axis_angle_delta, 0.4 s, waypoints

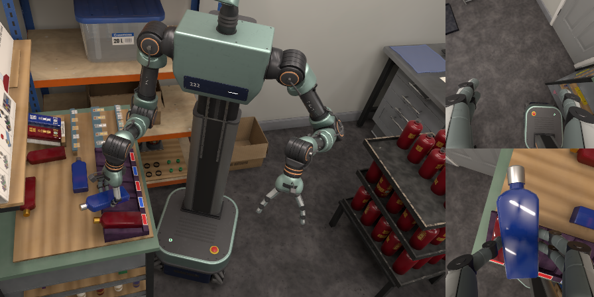R 440 -290 157, 15 -14 -98, -68 -74 0, 52, tips 0 -34 145, 12 35 146, -12 35 146. L 421 310 252, 43 0 -90, 0 -100 0, 126, tips 0 75 145, 12 -74 147, -12 -74 147. Base. Camera 1253 112 1331, -71 -3 -71, -17 98 13

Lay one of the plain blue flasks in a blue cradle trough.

right position: -5.6 2.6 -4.3; rotation: -0.13 -0.09 -0.99 20.5; gripper: 3.7; thumb: 0.0 2.9 -1.0; index: 0.0 -2.4 -0.6; middle: 0.0 -2.4 -0.6
left position: 0.0 0.1 0.0
base: 0.0 0.0 0.0
